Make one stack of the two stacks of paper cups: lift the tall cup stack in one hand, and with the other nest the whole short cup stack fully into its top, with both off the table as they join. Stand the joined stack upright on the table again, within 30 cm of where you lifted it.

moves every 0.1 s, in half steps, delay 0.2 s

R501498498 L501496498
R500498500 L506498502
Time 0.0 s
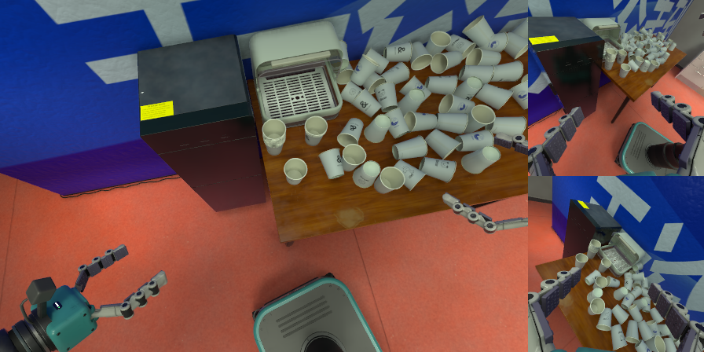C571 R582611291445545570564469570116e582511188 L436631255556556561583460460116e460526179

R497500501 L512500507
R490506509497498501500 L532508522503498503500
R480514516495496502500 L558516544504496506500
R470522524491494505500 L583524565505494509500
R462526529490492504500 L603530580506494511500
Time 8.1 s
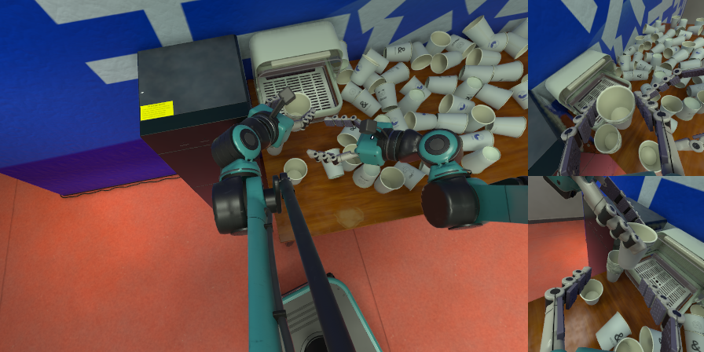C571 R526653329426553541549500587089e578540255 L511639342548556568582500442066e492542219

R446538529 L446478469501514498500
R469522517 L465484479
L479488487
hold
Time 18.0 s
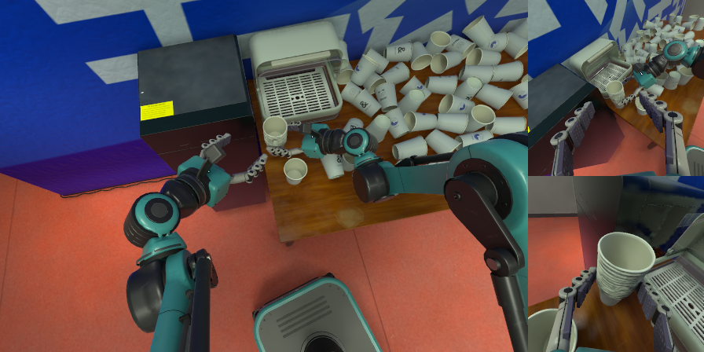C571 R502683345423553536542499591070e563571271 L482633312545556570584500446083e482529201

hold
hold
hold
hold
hold
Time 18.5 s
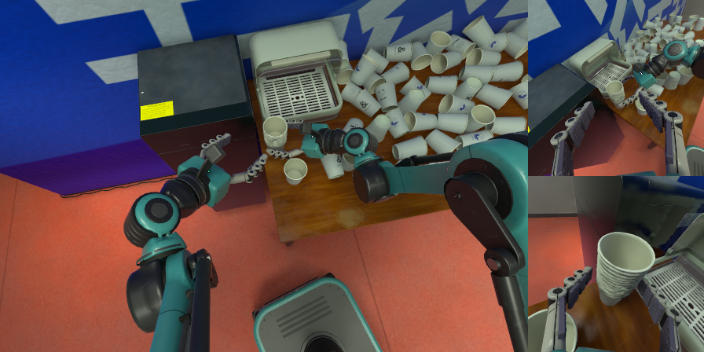C571 R502683345423553536542499591085e563571271 L482633312545556570584500446083e482529201

R503494497
R509490495
R523478488
R545460476
R569440466
R588426457
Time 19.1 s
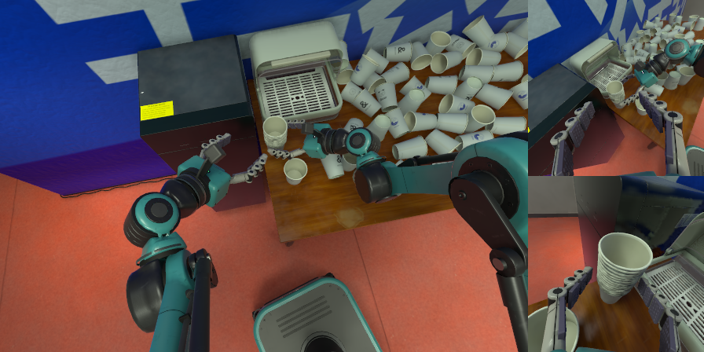C571 R504681344423553536542500591085e564570271 L482633312545556570584500446083e482529201

R590424456
R584430460
R566444467
R542462477
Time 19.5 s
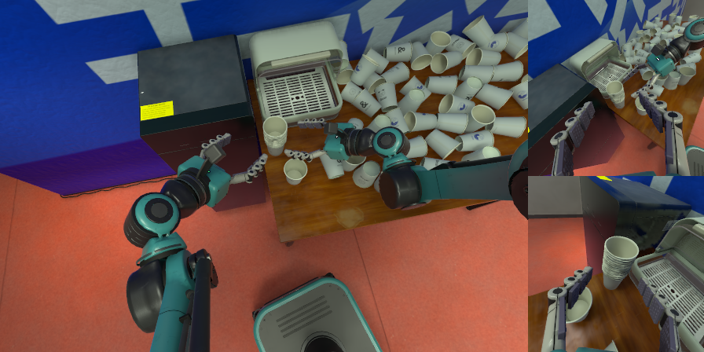C571 R517671338423553536542499591085e571559267 L482633312545556570584500446083e482529201

R523476486
hold
hold
hold
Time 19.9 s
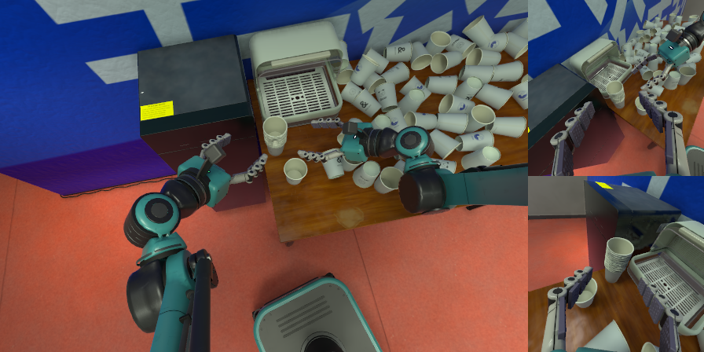C571 R524665334423553536542499591085e577552264 L482633312545556570584500446083e482529201

hold
hold
hold
hold
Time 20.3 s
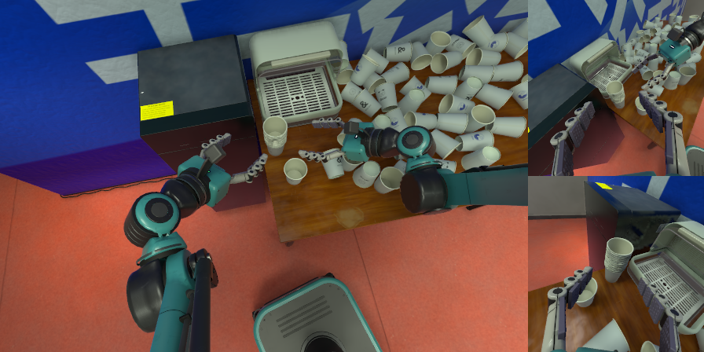C571 R524665334423553536542499591085e577552264 L482633312545556570584500446083e482529201

hold
hold
hold
hold
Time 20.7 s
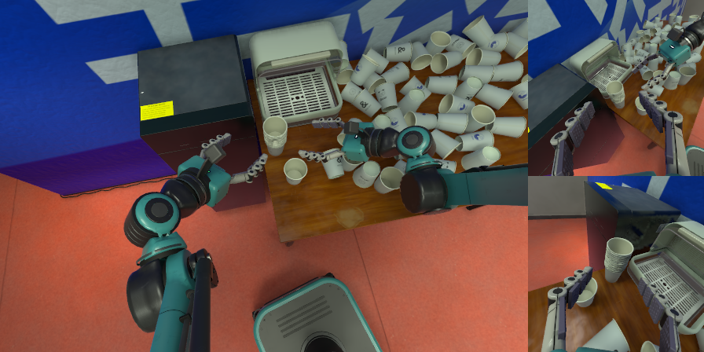C571 R524665334423553536542499591085e577552264 L482633312545556570584500446083e482529201

done
